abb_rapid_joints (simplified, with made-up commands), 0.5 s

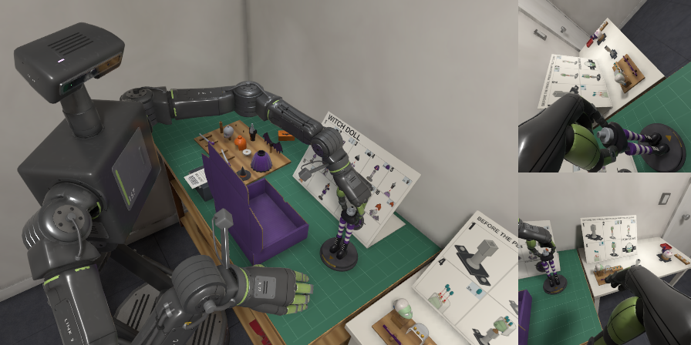R joints 42 47 -6 117 70 -94 47, 473 -236 348, 1 51 -86, 100 0 1, 96, tips 15 -12 123, 21 106 124, 4 106 125, -13 107 122, -28 104 102. L joints 89 21 -92 63 81 -50 -3, 668 71 223, 14 13 -98, -71 71 0, 18, tips 15 -24 124, 15 -70 125, 6 -45 63, -10 -43 56, -22 -42 51. Torso joints 457. Base. Camera 485 -584 954, -9 73 -68, 99 11 -1
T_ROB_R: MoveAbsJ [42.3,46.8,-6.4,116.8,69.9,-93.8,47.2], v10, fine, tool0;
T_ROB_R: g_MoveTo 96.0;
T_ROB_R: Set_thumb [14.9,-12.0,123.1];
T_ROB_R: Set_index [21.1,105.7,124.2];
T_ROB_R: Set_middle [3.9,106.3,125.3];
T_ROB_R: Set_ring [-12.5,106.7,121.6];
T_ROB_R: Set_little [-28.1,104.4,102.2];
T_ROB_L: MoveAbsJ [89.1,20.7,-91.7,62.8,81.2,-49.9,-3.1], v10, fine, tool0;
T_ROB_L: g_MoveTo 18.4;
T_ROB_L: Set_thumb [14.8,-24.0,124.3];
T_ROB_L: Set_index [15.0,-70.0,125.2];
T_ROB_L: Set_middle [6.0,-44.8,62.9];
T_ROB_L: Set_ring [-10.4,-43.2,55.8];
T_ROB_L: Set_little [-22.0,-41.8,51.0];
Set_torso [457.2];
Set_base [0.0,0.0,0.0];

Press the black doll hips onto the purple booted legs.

T_ROB_L: MoveAbsJ [89.0,21.3,-91.8,63.5,80.8,-49.9,-2.6], v10, fine, tool0;
T_ROB_L: g_MoveTo 3.4;
T_ROB_L: Set_thumb [16.5,-40.7,120.2];
T_ROB_L: Set_index [17.3,-53.1,121.0];
T_ROB_L: Set_middle [6.1,-44.5,63.0];
T_ROB_L: Set_ring [-10.6,-43.5,55.5];
T_ROB_L: Set_little [-21.3,-41.0,51.3];
